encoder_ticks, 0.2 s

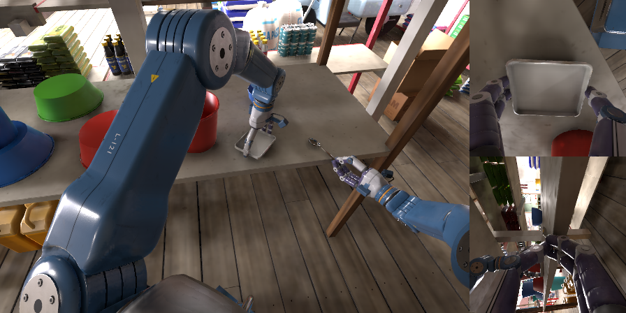R joints 96 -8 57 112 -67 32, 718 63 729, 39 92 -11, 1 -13 -99, 0, tips 0 -2 143, 12 5 146, -12 4 145. L joints 127 10 74 -12 -52 1, 629 318 745, 0 7 -100, -100 -2 0, 115, tips 0 67 146, 12 -65 147, -12 -65 148. Torso joints 528. Camera 139 47 1289, 53 40 -75, 59 -81 -1
3143,1955,2697,3321,1288,2412,0,0,-2,143,12,5,146,-12,4,145,3496,2164,2891,1907,1457,2057,115,0,67,146,12,-65,147,-12,-65,148,528

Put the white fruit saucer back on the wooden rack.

3143,1955,2698,3321,1288,2411,0,0,-1,143,12,3,145,-12,2,145,3486,2171,2889,1919,1466,2042,100,0,54,149,12,-55,149,-12,-55,150,528
